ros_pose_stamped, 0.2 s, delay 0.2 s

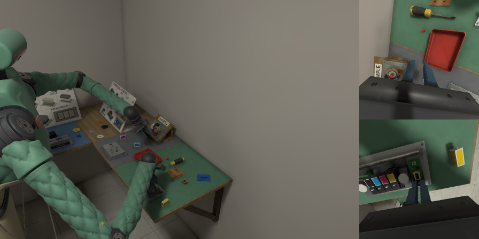R 637 -128 52, 0 -1 -100, 22 -97 1, 8. L 745 243 176, 49 0 -87, -85 -22 -48, 22. Base. Camera 285 -1253 1177, 37 79 -49, 92 -40 4
right_pose: {position: {x: 0.6367, y: -0.1278, z: 0.0523}, orientation: {x: 0.994, y: 0.112, z: -0.001, w: 0.006}}
right_gripper: {position: 0.0078}
left_pose: {position: {x: 0.7448, y: 0.2431, z: 0.1757}, orientation: {x: -0.756, y: 0.604, z: -0.197, w: 0.157}}
left_gripper: {position: 0.0220}
base: {forward: 0.0000, left: 0.0000, turn_left: 0.000}

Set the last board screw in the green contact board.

right_pose: {position: {x: 0.6363, y: -0.1279, z: 0.0426}, orientation: {x: 0.994, y: 0.112, z: -0.001, w: 0.006}}
right_gripper: {position: 0.0000}
left_pose: {position: {x: 0.7444, y: 0.2430, z: 0.1760}, orientation: {x: -0.756, y: 0.605, z: -0.198, w: 0.157}}
